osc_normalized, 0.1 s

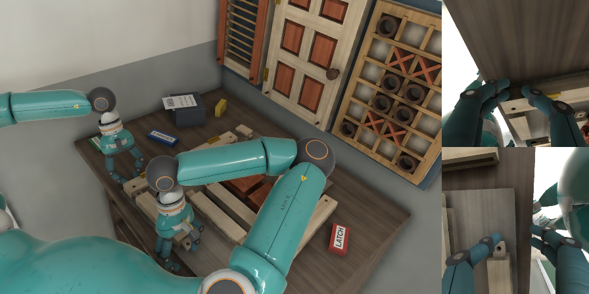R 254 -95 41, -10 -19 -98, -85 53 -2, 47, tips 0 -32 145, 12 31 147, -12 31 147. L 456 138 34, -16 -29 -94, 68 -73 10, 19, tips 0 19 145, 12 -17 147, -12 -17 147. Base. Camera -155 -243 742, 75 14 -65, 24 -97 6

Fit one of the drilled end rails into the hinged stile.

[-0.004, -0.004, -0.024, 0.000, 0.000, 0.000, 0.26, 0.000, 0.000, 0.000, 0.000, 0.000, 0.000, 0.000, 0.000, 0.000, 0.000, 0.000, 0.000, 0.000, 0.000, 0.000, 0.71, 0.000, 0.000, 0.000, 0.000, 0.000, 0.000, 0.000, 0.000, 0.000, 0.000, 0.000, 0.000]
